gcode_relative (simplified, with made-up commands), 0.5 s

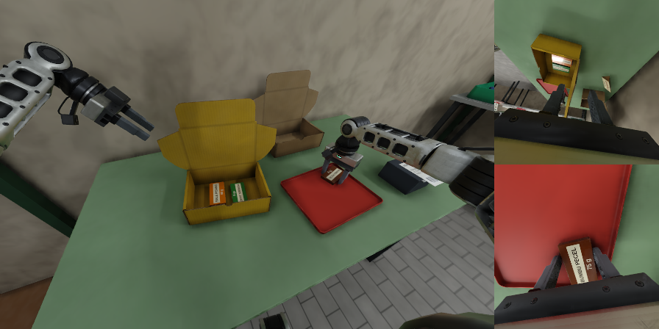R 497 -436 798, 0 -1 -100, 89 46 -1, 61. L 582 175 1020, -4 -61 -79, 100 -1 -4, 44. Base. Head -12 41. Camera 122 -17 1254, 74 -16 -66, -21 -98 0

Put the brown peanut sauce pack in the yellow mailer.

T1 G91 G1 X0.1 Y-0.2 Z17.9 A0.0 B0.0 C0.0 S49.6
